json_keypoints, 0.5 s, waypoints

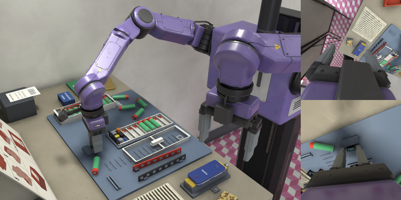R 617 -183 833, -1 0 -100, -20 -98 0, 34. L 522 256 1067, 0 0 -100, 27 -96 0, 94. Base. Camera 990 600 1505, -52 -68 -51, -80 61 0
{"right": {"points": [617.8, -182.6, 953.0, 622.5, -156.5, 832.9, 611.5, -209.3, 833.1]}, "left": {"points": [522.4, 255.9, 1187.4, 537.6, 200.8, 1067.4, 506.6, 310.6, 1067.4]}, "base": [0.0, 0.0, 0.000]}

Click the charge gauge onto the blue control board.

{"right": {"points": [617.1, -182.6, 958.7, 618.4, -173.1, 838.7, 614.3, -192.6, 838.8]}, "left": {"points": [521.6, 255.2, 1187.3, 536.9, 200.6, 1067.1, 506.7, 310.6, 1067.4]}}
